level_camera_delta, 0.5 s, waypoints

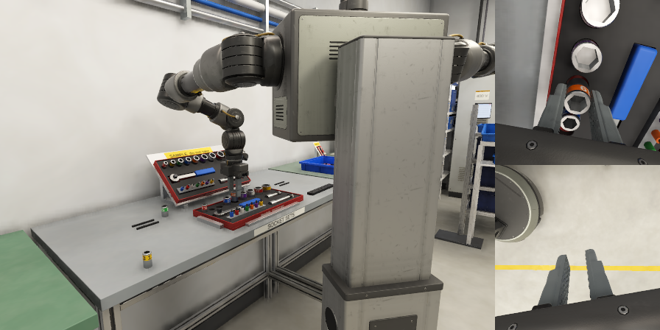R 611 194 1156, 0 100 0, 49 0 87, 21. L -56 321 1125, 0 100 0, 73 0 -68, 28. Base. Camera 1255, 0 18 98, 100 2 0

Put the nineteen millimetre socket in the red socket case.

R499500500500499499500 L500502500500500500489 B500500500
